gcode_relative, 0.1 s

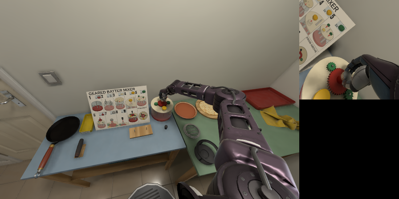R 605 -319 178, -1 0 -100, 99 11 -1, 20, tips 11 23 104, 20 55 105, 5 56 105, -8 33 49, -18 33 44. Base. Head -21 44. Camera 128 -32 706, 67 -25 -70, -36 -93 0

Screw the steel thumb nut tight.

G91 G1 X0.0 Y0.0 Z0.0 A-0.3 B-0.3 C-9.8 S5.0
